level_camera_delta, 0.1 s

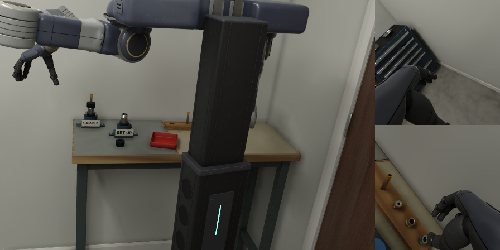R 219 595 1779, 0 99 12, -56 -10 82, 29, tips 14 25 124, 24 69 125, 6 69 125, -10 40 66, -22 39 60. L -434 390 1255, 3 99 14, 97 0 -25, 96, tips 15 12 123, 21 -106 124, 4 -106 125, -13 -107 122, -28 -104 102. Base. Camera 704, 4 37 93, 99 -11 0

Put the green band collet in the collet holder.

R522509510488502500499t500500500i500500500m500500500r500500500l500500500 L500500500500500500500 B500500500
